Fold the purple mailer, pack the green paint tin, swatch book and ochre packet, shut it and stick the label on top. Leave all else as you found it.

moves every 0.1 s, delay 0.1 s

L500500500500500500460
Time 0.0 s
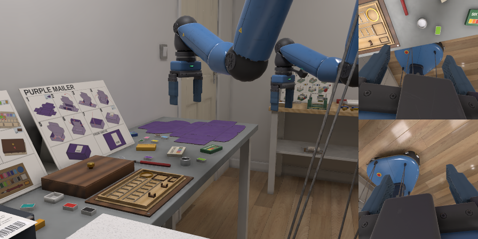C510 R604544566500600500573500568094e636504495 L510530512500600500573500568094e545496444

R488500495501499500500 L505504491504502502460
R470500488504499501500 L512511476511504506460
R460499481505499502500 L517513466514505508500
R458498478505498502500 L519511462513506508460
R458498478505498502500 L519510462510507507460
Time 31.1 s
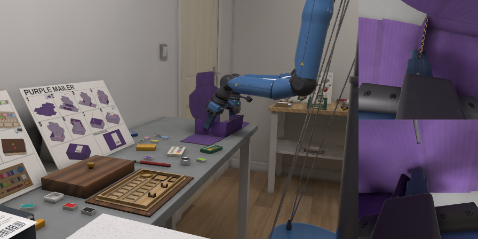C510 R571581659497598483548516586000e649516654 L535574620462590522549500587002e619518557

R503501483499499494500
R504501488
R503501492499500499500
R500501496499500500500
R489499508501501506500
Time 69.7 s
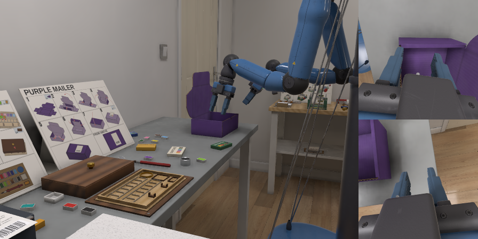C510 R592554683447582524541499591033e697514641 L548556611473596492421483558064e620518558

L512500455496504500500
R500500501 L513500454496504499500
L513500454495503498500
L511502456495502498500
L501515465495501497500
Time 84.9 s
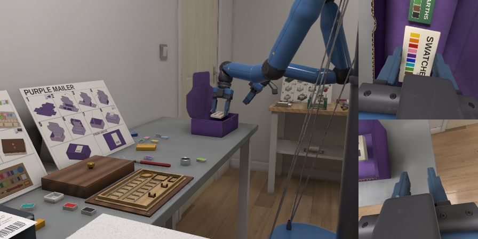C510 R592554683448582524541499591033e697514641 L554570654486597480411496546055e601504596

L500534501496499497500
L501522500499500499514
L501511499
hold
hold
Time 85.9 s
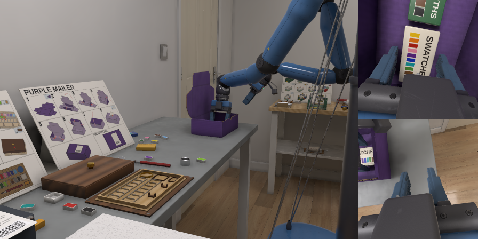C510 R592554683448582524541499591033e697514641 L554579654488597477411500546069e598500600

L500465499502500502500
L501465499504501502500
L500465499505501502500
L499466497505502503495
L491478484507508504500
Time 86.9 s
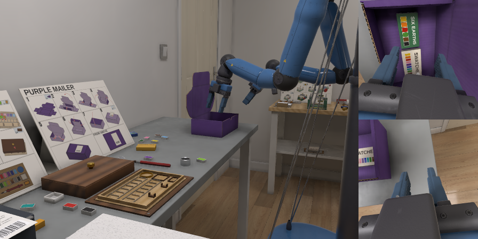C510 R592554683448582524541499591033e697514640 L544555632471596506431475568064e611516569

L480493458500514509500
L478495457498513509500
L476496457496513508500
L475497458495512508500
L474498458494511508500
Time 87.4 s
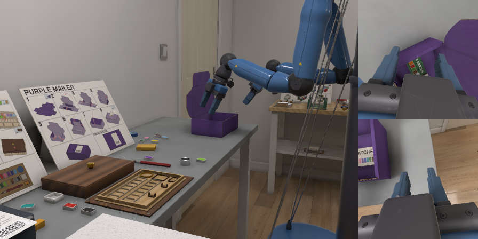C510 R592554683447582524541499591033e697514640 L531552608459590512455469584064e619518557

L473500458493511508500
L472501459492511508500
L471501460491510507500
L470502461490510506500
L469504462490511506500
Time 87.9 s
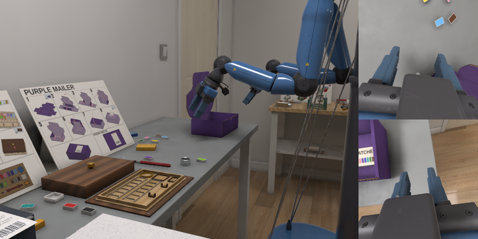C510 R592554683447582524541499591033e697514640 L516553585449586508478478595064e619518555

L468505463489511506500
L467505463488510505500
L467505462488510504500
L469506463489510503500
L470512477493506502500
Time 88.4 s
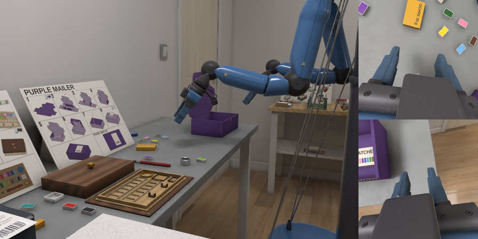C510 R592554683448582524541499591033e697514640 L498556564443582502500498600064e610517554

L471518493
L471521501
L471522502
L471522502
L473521502
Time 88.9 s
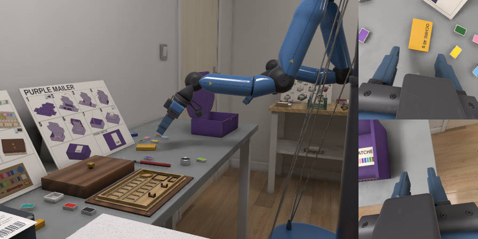C510 R592554683448582524541499591033e697514641 L482567562443582501502500600064e595513555

L483513501
L494504501
hold
hold
hold
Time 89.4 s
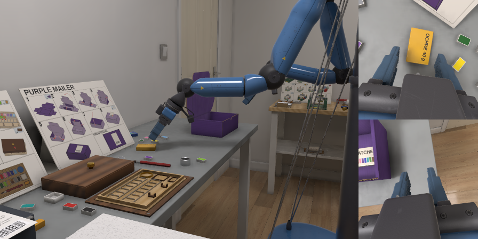C510 R592554683448582524541499591033e697514641 L478571562443582501501500600064e590511555

hold
L490512502
L482523504
L482524503
L485521501
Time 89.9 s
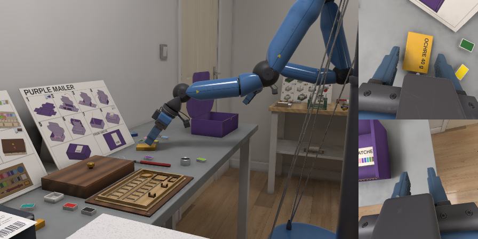C510 R592554683448582524541499591033e697514641 L472578564443582501501500600064e582507556

L492511500
hold
L501499500
L501500500500500500480
L500500500
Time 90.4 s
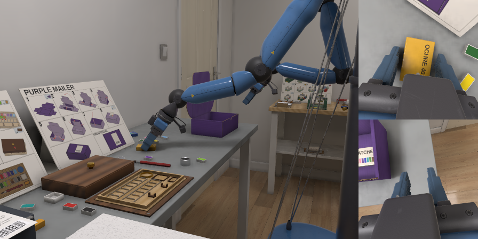C510 R592554683447582524541499591033e697514641 L470581563443582501501500600064e578505557

hold
hold
hold
hold
L502497500
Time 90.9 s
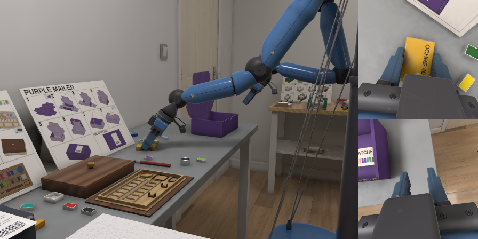C510 R592554683448582524541499591033e697514641 L470581563443582501501500600049e578505557

L508487500
L515475500
L514468500
L509465500
L504464500
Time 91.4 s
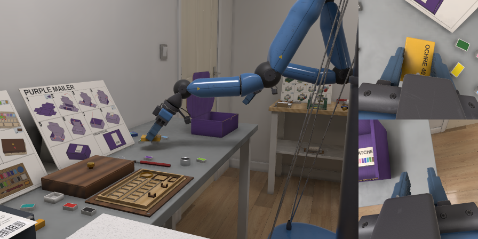C510 R592554683448582524541499591033e697514641 L475568563443582501501500600049e588510556

L500467500
L499480500
hold
hold
hold
L515501518500502501500
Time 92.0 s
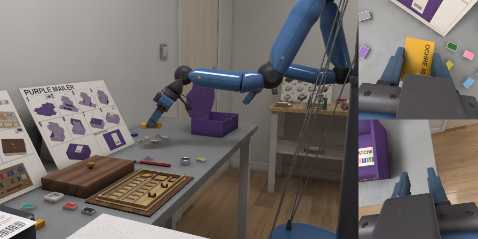C510 R592554683448582524541499591033e697514641 L475559563443582501501500600049e589511556

L530502536500505502500
L537501541500506502500
L539499539501506501500
L540499536501506501500
L540498535501506501500
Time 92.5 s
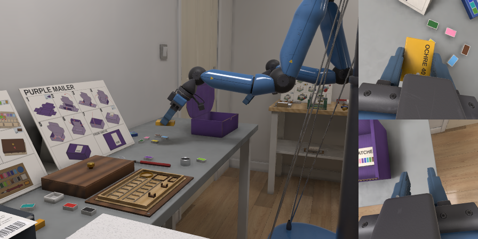C510 R592554683448582524541499591033e697514641 L493559582441581506510500599049e606516558

L541498535501507501500
L541498536500507500500
L540497538500508500500
L538497539501508500500
L538498539501508499500
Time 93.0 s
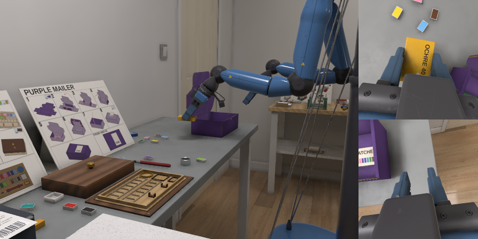C510 R592554683448582524541499591033e697514641 L515558603441580515524500597049e620518556

L537499540500509499500
L536499541500509499500
L536499542500508499500
L534499543500508499500
L532498544500508499500
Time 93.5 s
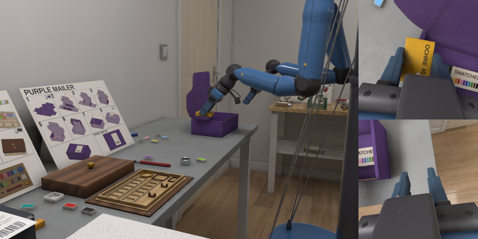C510 R592554683448582524541499591033e697514641 L535557625445580523538500592049e623518555

L530499546500506499500
L527499548500504499500
L522497549499502499500
L518496546
L511498529
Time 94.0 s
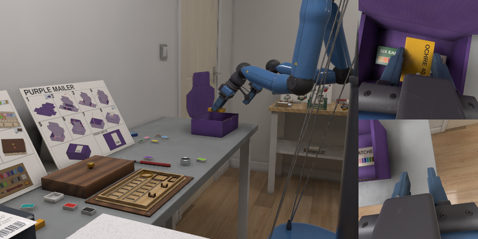C510 R592554683448582524541499591033e697514641 L550556651448581526545500589049e618517568

L503499509
hold
hold
hold
hold
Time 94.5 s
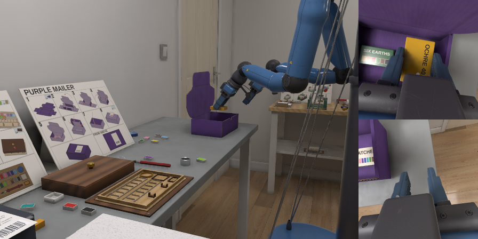C510 R592554683448582524541499591033e697514641 L552556656448582526545500589049e617517569

R492497502502488501500 L503518499
R485494503503475502500 L506535497499501499500
R483493504504471502500 L505539497
R484493503504471502500 L502537498
R484493503504471501500 L500529499
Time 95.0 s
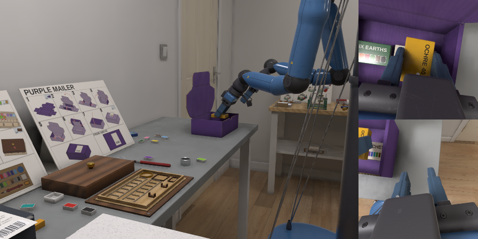C510 R586552684440579508507495600033e688516640 L553570655449582526546501589049e618517568

R484493503504471501500 L500519500501500500514
R485494503504471502500 L500509501
R486494503504471502500 L501499500500500500500
R486493503505470502500 L500481499
R487493503504471502500 L500464499
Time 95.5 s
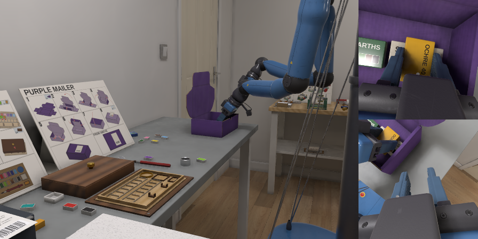C510 R577548686441578479453487587033e671519650 L553576655449582526546500589056e618517568

R487494504504471501500 L500456500
R486494505504472501500 L499458498500502500471
R479491509504475501500 L492472488499511502500
R470488514503480501500 L484486477499521503500
R462485518502489501500 L482492471499526504500
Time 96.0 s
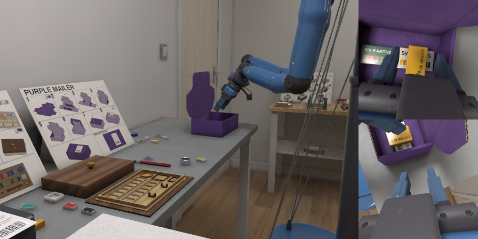C510 R567544690455579458416480551033e651515666 L551557651451581532557501582063e620518562

R460484520501496500500 L482493469499526504500
R475490513 L483493469499526504500
R493497504 L483492471499527504500
L484491471499527504500
R501499500 L485491470499526505500
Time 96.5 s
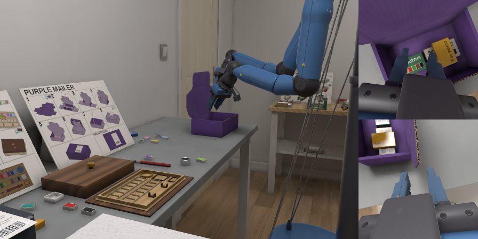C510 R554539696458579455413479544033e640511674 L541552635468579552589507544034e622518555

L484492469499526505500
L483493469499527504500
L483493470498527504500
L484493469498527504500
L485493468498527504500
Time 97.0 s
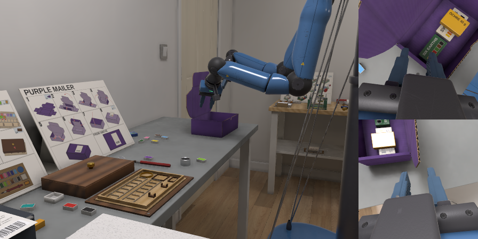C510 R554539696458579456413479545033e640511674 L532548617491578562599516495034e611517557

L483492470499526504500
L475489480499522503500
L466486492499516502500
L461486506499509501500
L462487516
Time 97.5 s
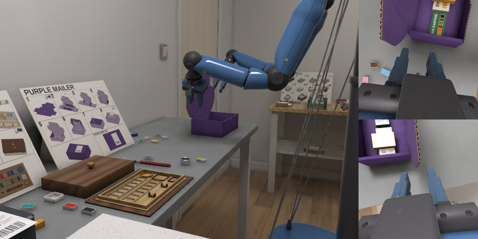C510 R554539696458579456413479545033e640511674 L518542606511579561588521456034e587510559

L477491513
hold
L501499500
L501499499
hold
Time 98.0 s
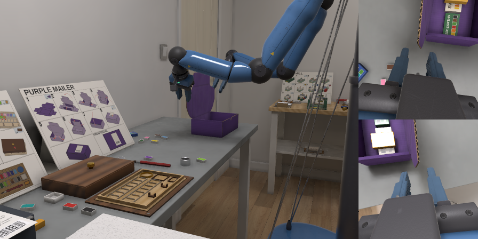C510 R554539696458579456413479545033e640511674 L510539611512579560587521455034e580506561

hold
R493501490501501496500 L506501513496500499500
R487501478502501493495 L512501525492499498494
R486500475503501492500 L514500527491499498500
R488499477503501491479 L513499523492499497477
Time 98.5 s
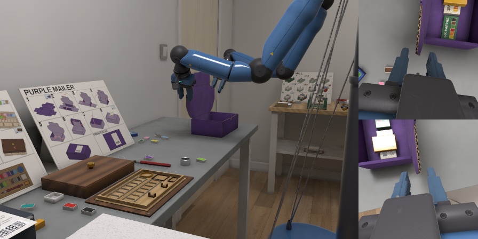C510 R550539690463583458412484545033e636510672 L513539618513583554588515455034e581506566

R492499483502501492500 L509499517493499497500
R495500489500500494467 L505499510495500497479
R497499495499500497500 L503500504497500497500
R499499499499500498500
L501500502500500499500
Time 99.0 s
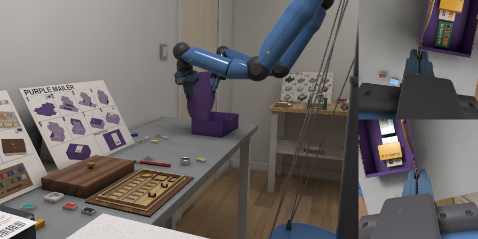C510 R547539683472587460411493546006e632508671 L516539624517588545589506454006e580504570

R501499498499501500500 L502499502500499499500
R502499497499507500500 L503500501500493499500
R502500496499514500500 L505500500501486499500
R503500495498520500500 L506500499501479498500
R504500494497525499500 L507500499501475498500
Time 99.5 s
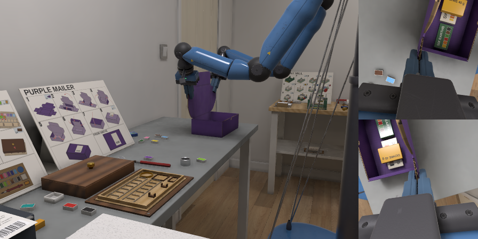C510 R548539683468587463419495559006e636510668 L517539624511587547595504469006e585507568

R505500493497528499500 L508500500500472498500
R505500492498530499500 L509500501500470498500
R503500492499531500500 L509500502501470499500
R502500491499531501500 L508501503502470500500
R502501491499530502500 L508501504502469501500
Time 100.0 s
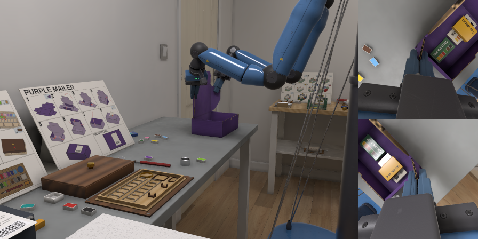C510 R550539680454587483463498593006e648515660 L521539623487587547597502523006e599514564

R502501491500530502500 L508501504502469501500
R501501492500531502500 L507501504502469501500
R500502492499531502500 L506502504503469501500
R499502492499530503500 L506502505503470501500
R499502493499528503500 L505502505503472501500
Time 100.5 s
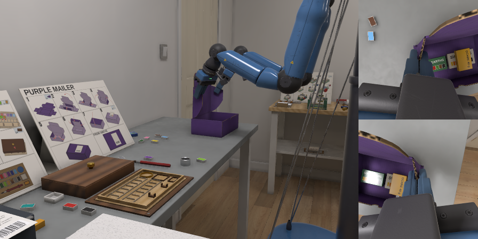C510 R551539676449585512521499598006e654517654 L525539625461585534567502574006e611517563

R498502494499526502500 L504502505503474501500
R499502494500523503500 L504502504503477502500
R504505494503514508500 L507505500505486507500
R510508493506505514500 L511508496508495513500
R514509493508501516500 L514509493509499515500
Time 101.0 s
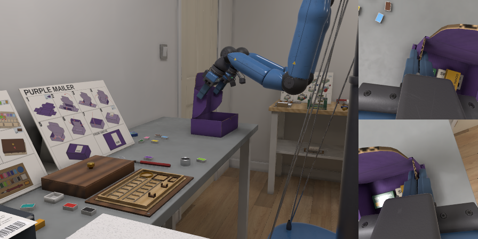C510 R552540672449579533556502583006e661518651 L528541626443579522535499594006e619518558

R514510493508500516500 L514509493508500516500
R512511494508500516500 L512510494508501516500
R511512494509500516500 L511511494509501516500
R511513494509499516500 L510512494509500517500
R511514495508499516500 L510513494509500517500
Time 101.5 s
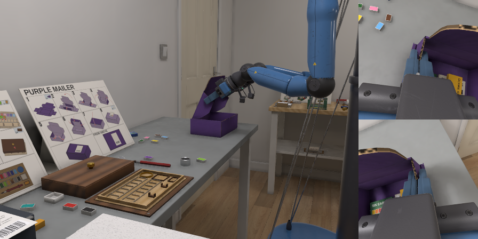C510 R559545669428553545556506583006e682518653 L536546622422553533536494593006e635517541

R510514495508500515500 L510512495508500515500
R508513496507500514500 L509512496507500513500
R507513497506500513500 L507512497507500512500
R506513497506500512500 L506511497506500512500
R506512497506500511500 L505510498506500511500
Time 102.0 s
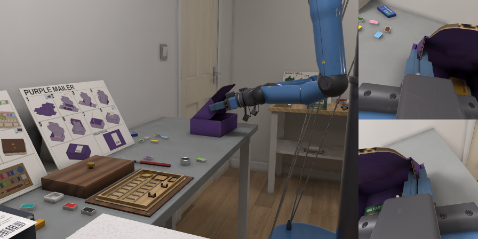C510 R564552667417524550553509584006e688517656 L540552620411524538537492592005e638516535

R504510498505500508500 L504508499505501508500
R502507498503500506522 L503505500504501506523
R501504499
hold
L500499500
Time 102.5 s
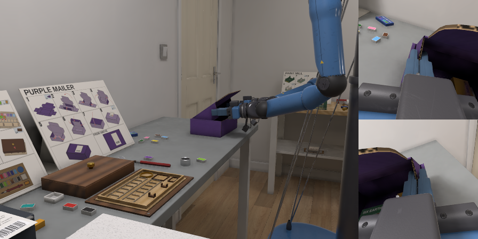C510 R565555666415510551552510585006e686517656 L542556619409511540539490591005e637516536

hold
hold
hold
hold
R502500499 L502500499
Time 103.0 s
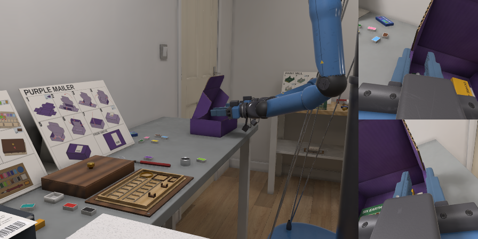C510 R565556666415511551552510585028e686517656 L542556619409511540539490591028e637516536

R507499496 L507499497
R513498492 L514498494
R522496487 L524497489
R527496485 L528496487
R517498490 L518497491
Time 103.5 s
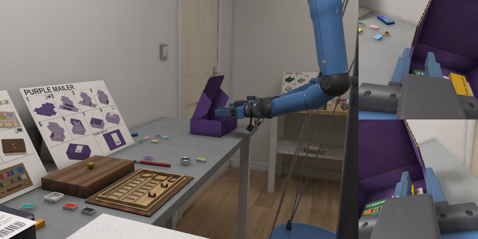C510 R573555661415511551552510585028e691515661 L550555616409511540539490591028e639514527

hold
R499500500
hold
hold
hold
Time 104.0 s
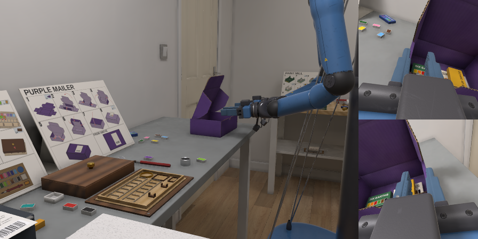C510 R576554660415511551552510585028e691515662 L552554614409511540539490591028e639514526

R501499499 L502500500
L502500500
hold
hold
R498493503500496493503 L496493499494503497503
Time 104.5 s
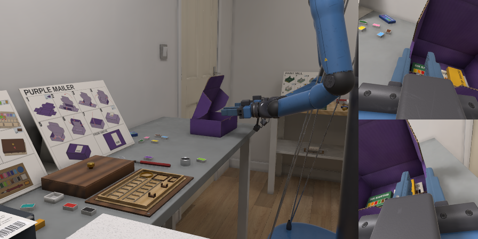C510 R576554659415511551552510585028e691515662 L553554614409511540539490591028e639514526

R497486506501493487500 L493486499489506494500
R498485506501494489500 L494486499490506494500
R499488504500496492500 L496488499492505495500
R498491503500496492500 L496490499493504496503
R498492503500496492500 L495491500493504496500
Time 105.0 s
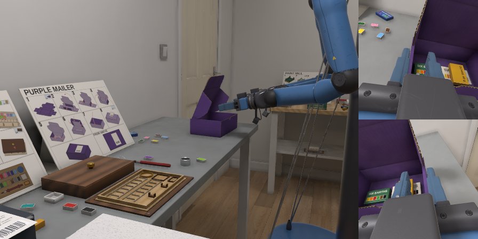C510 R575548662414526543545501589031e699513660 L550548614415526545547500588031e646512525

R498491504500496492500 L495492499493504496500
R498491504501496493500 L496491499494504497500
R499491503501497493500 L496491499493504497500
R498491504500497492500 L495491500493504496500
R491490508498497489500 L489490503492504492500
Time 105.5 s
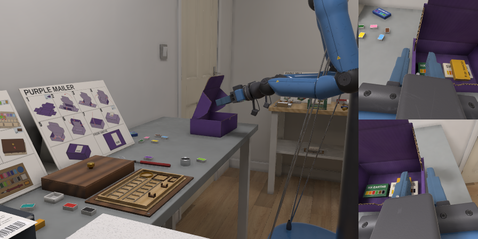C510 R574543664416539537538494592031e701513657 L547543613421538547554508584031e649512528

R484490510496497486500 L483490508490504488500
R477492511494497485500 L478492513490503486500
R473495512493498486493 L475496516492502486493
R475503510496499491500 L477504515495501491500
R481511508499500496478 L483511511498500497478
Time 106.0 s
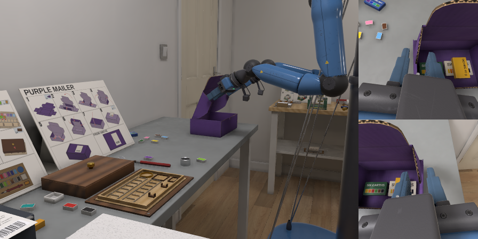C510 R562539670426561529532494595031e683517651 L537539619434561544560507580031e635518545

R488510505 L490510507
R494505502 L495505504
R498503500 L498502501
L499501500
hold
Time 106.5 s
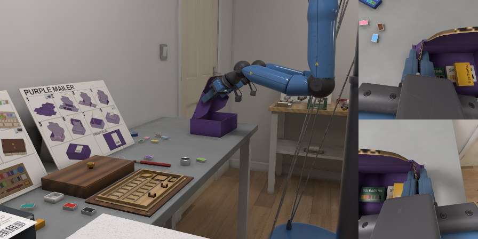C510 R558543671427562529532493595008e679518650 L532543622435562543560507580009e632518547

R500500500500500500492 L499500500500500500491
hold
hold
hold
hold
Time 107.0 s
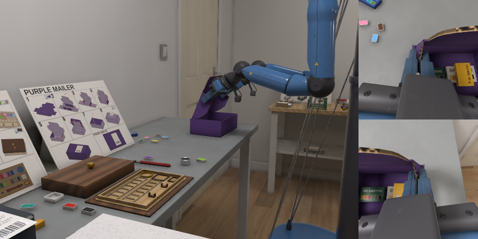C510 R557543671427562529532493594006e679518651 L532543622435562543560507580007e632518547

hold
hold
R500500500499502501500 L501499500501498500500
R500500499498504502500 L501500501502495499500
R499500498497509503500 L502500502504490499500
R499501497496513504500 L503501503506486498500
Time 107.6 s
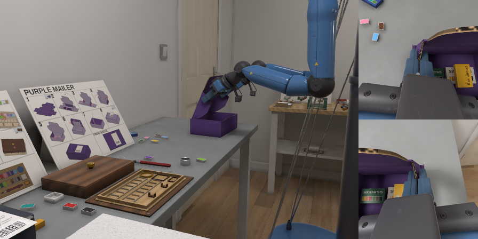C510 R557543671428562531537496593006e679518651 L532543622433562541555505583006e632518547

R500503496496512505500 L504502503507487500500
R501504496498510507500 L504503501507489503500
R505507496502506510500 L506506498507494507500
R508510496505502512500 L508509496507499511500
R509511496507499512500 L509510495506502513500
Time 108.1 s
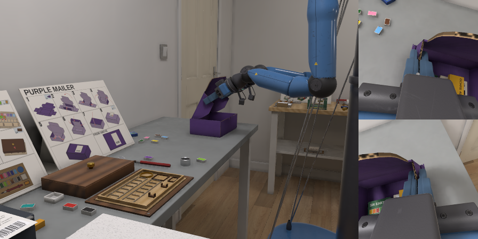C510 R559546669426551543553504585006e683517653 L535546622422552535539496592006e635517542

R508510496508496511500 L508509496505504513500
R506509498509494507500 L506508497502506512500
R505507499509493503522 L504506497498507509522
R503504500505495501500 L502503498498505505500
hold
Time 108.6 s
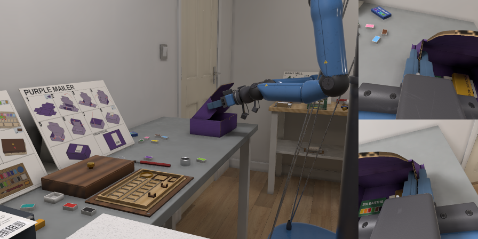C510 R562550668415532542544498590006e690516654 L538550620417533544548502588006e640516536

hold
hold
hold
hold
hold
